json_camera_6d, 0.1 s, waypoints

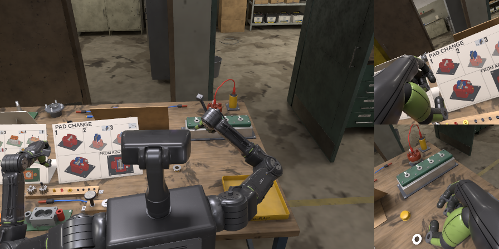R 63 12 1411, -52 38 76, 74 -24 63, 14, tips 17 26 107, 17 66 108, 6 43 74, -10 40 66, -22 39 59. L -565 135 1276, 19 47 86, 25 83 -51, 17, tips 17 -24 106, 17 -68 107, 6 -44 74, -10 -40 66, -21 -39 59. Base. Camera 1106, 0 -83 -55
{"right": {"position": [0.063, 0.012, 1.411], "rotation": [-0.427, -0.891, 0.154, 0.736, -0.244, 0.631], "gripper": 0.014, "thumb": [0.017, 0.026, 0.107], "index": [0.017, 0.066, 0.108], "middle": [0.006, 0.043, 0.074], "ring": [-0.010, 0.040, 0.066], "little": [-0.022, 0.039, 0.059]}, "left": {"position": [-0.565, 0.135, 1.276], "rotation": [0.949, -0.312, -0.043, 0.249, 0.826, -0.506], "gripper": 0.017, "thumb": [0.017, -0.024, 0.106], "index": [0.017, -0.068, 0.107], "middle": [0.006, -0.044, 0.074], "ring": [-0.010, -0.040, 0.066], "little": [-0.021, -0.039, 0.059]}, "base": [0.000, 0.000, 0.000]}

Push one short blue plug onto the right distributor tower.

{"right": {"position": [0.015, 0.041, 1.420], "rotation": [-0.550, -0.814, 0.185, 0.670, -0.297, 0.681], "gripper": 0.009, "thumb": [0.018, 0.028, 0.106], "index": [0.018, 0.063, 0.107], "middle": [0.006, 0.044, 0.074], "ring": [-0.010, 0.040, 0.066], "little": [-0.022, 0.039, 0.059]}, "left": {"position": [-0.572, 0.147, 1.291], "rotation": [0.975, -0.217, 0.049, 0.208, 0.813, -0.543], "gripper": 0.018, "thumb": [0.017, -0.024, 0.106], "index": [0.017, -0.070, 0.108], "middle": [0.006, -0.044, 0.074], "ring": [-0.010, -0.040, 0.065], "little": [-0.022, -0.039, 0.059]}, "base": [0.000, 0.000, -0.001]}
